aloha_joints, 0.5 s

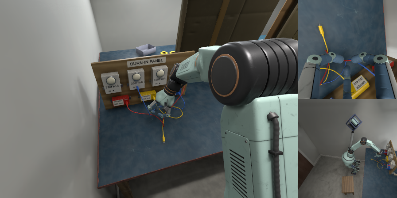R joints 9 22 96 30 57 -62, 496 24 874, 4 39 -92, 80 54 26, 22, tips 0 -19 132, 17 10 133, -17 9 133. Torso joints 152. Base. Head -16 43. Camera 62 187 1408, 70 -20 -68, -28 -96 0
[0.149, 0.380, 1.668, 0.527, 0.989, -1.090, 0.16, 0.000, -0.019, 0.132, 0.017, 0.010, 0.133, -0.017, 0.009, 0.133, 0.152, 0.000, 0.000, 0.000, -0.279, 0.750]

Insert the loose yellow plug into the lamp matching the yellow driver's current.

[0.098, 0.520, 1.532, 0.237, 1.226, -1.704, 0.16, 0.000, -0.019, 0.132, 0.017, 0.010, 0.133, -0.018, 0.009, 0.132, 0.152, 0.000, 0.000, 0.000, -0.279, 0.750]
